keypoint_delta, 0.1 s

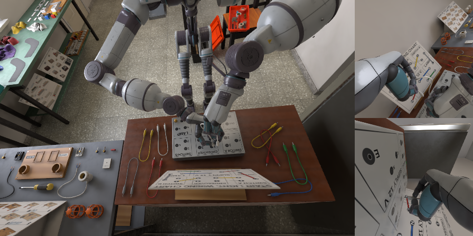R 50 706 249, 21 51 -83, 97 -22 11, 0, tips 24 43 133, 27 67 136, 9 55 79. L 44 544 254, -7 98 -16, 47 17 86, 0, tips 24 -48 134, 28 -64 136, 9 -56 79. Base. Camera 799, -14 86 49, 99 16 0

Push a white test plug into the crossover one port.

R500500502496499499505497500t502515493i503486491m500501500 L501498502499501498499500498t501491495i502509494m500500499 B500500500
